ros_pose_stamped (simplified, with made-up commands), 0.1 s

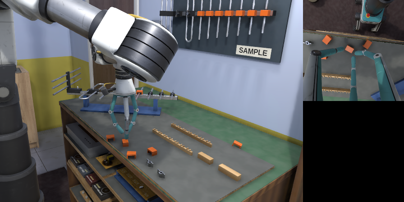R 355 -187 55, 0 0 -100, 42 91 0, 30, tips 0 -43 200, 10 6 200, -9 6 199. Base. Camera -85 -903 453, 59 75 -32, 79 -61 2
pose: {position: {x: 0.3552, y: -0.1866, z: 0.0549}, orientation: {x: 0.216, y: 0.976, z: -0.002, w: 0.000}}
gripper: {position: 0.0304}
thumb: {thumb_x: 0.0000, thumb_y: -0.0426, thumb_z: 0.1996}
index: {index_x: 0.0097, index_y: 0.0055, index_z: 0.1997}
middle: {middle_x: -0.0095, middle_y: 0.0057, middle_z: 0.1993}
base: {forward: 0.0000, left: 0.0000, turn_left: 0.000}

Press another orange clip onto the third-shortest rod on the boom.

pose: {position: {x: 0.3548, y: -0.1865, z: 0.0511}, orientation: {x: 0.218, y: 0.976, z: -0.002, w: 0.000}}
gripper: {position: 0.0302}
thumb: {thumb_x: 0.0000, thumb_y: -0.0425, thumb_z: 0.1996}
index: {index_x: 0.0096, index_y: 0.0054, index_z: 0.1997}
middle: {middle_x: -0.0098, middle_y: 0.0060, middle_z: 0.1992}
base: {forward: 0.0001, left: 0.0000, turn_left: 0.000}
